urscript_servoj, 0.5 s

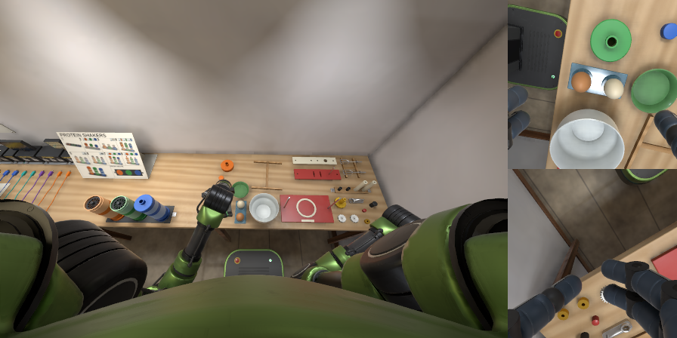R joints 59 -14 125 -33 -88 -126, 193 -518 210, 0 0 -100, 48 88 1, 16, tips 0 -17 145, 12 16 147, -12 16 147. L joints -28 -20 134 -22 -80 -148, 357 118 237, 0 0 -100, 99 10 0, 103, tips 0 61 146, 12 -60 146, -12 -59 147. Torso joints 829. Base. Camera 99 2 968, 51 0 -86, 0 -100 0
servoj([1.0229, -0.2493, 2.1813, -0.5843, -1.5432, -2.1942]) # right
rq_move(222) # right
set_thumb([0.000, -0.017, 0.145]) # right
set_index([0.012, 0.016, 0.147]) # right
set_middle([-0.012, 0.016, 0.147]) # right
servoj([-0.4968, -0.3553, 2.3454, -0.3784, -1.3930, -2.5894]) # left
rq_move(47) # left
set_thumb([0.000, 0.061, 0.146]) # left
set_index([0.012, -0.060, 0.146]) # left
set_middle([-0.012, -0.059, 0.147]) # left
set_torso([0.829])
set_base([0.000, 0.000, 0.0000])

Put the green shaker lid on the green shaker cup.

servoj([1.0238, -0.2534, 2.1692, -0.5845, -1.5291, -2.1858]) # right
set_thumb([0.000, -0.018, 0.146]) # right
servoj([-0.4971, -0.3610, 2.3327, -0.3798, -1.3764, -2.5821]) # left
rq_move(46) # left
set_thumb([0.000, 0.060, 0.145]) # left
set_index([0.012, -0.060, 0.147]) # left
set_torso([0.806])
set_base([0.000, 0.000, -0.0001])
